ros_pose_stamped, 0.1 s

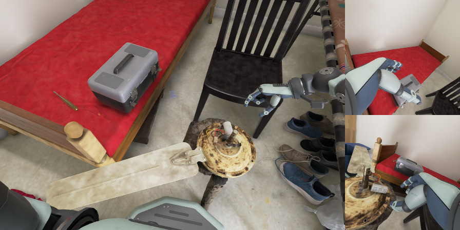R 514 -193 192, -36 36 -86, 39 90 22, 29, tips 12 11 104, 12 67 105, 5 37 62, -9 34 55. L 418 377 562, 70 -58 -42, -54 -81 21, 81, tips 13 10 103, 18 -89 104, 3 -89 105, -11 -90 102. Camera 123 12 670, 55 10 -83, 18 -98 0
right_pose: {position: {x: 0.5143, y: -0.1927, z: 0.1921}, orientation: {x: -0.169, y: -0.950, z: -0.151, w: 0.214}}
right_gripper: {position: 0.0286}
right_thumb: {thumb_x: 0.0121, thumb_y: 0.0109, thumb_z: 0.1042}
right_index: {index_x: 0.0123, index_y: 0.0674, index_z: 0.1053}
right_middle: {middle_x: 0.0053, middle_y: 0.0368, middle_z: 0.0624}
right_ring: {ring_x: -0.0086, ring_y: 0.0343, ring_z: 0.0552}
left_pose: {position: {x: 0.4183, y: 0.3772, z: 0.5618}, orientation: {x: 0.820, y: -0.188, z: 0.485, w: 0.240}}
left_gripper: {position: 0.0806}
left_thumb: {thumb_x: 0.0126, thumb_y: 0.0103, thumb_z: 0.1033}
left_index: {index_x: 0.0177, index_y: -0.0890, index_z: 0.1043}
left_middle: {middle_x: 0.0034, middle_y: -0.0895, middle_z: 0.1053}
left_ring: {ring_x: -0.0106, ring_y: -0.0901, ring_z: 0.1021}

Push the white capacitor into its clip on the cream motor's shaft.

right_pose: {position: {x: 0.5096, y: -0.1806, z: 0.1840}, orientation: {x: -0.095, y: -0.966, z: -0.136, w: 0.198}}
right_gripper: {position: 0.0288}
right_thumb: {thumb_x: 0.0122, thumb_y: 0.0107, thumb_z: 0.1042}
right_index: {index_x: 0.0127, index_y: 0.0675, index_z: 0.1048}
right_middle: {middle_x: 0.0053, middle_y: 0.0371, middle_z: 0.0620}
right_ring: {ring_x: -0.0086, ring_y: 0.0345, ring_z: 0.0553}
left_pose: {position: {x: 0.4181, y: 0.3771, z: 0.5619}, orientation: {x: 0.820, y: -0.188, z: 0.485, w: 0.240}}
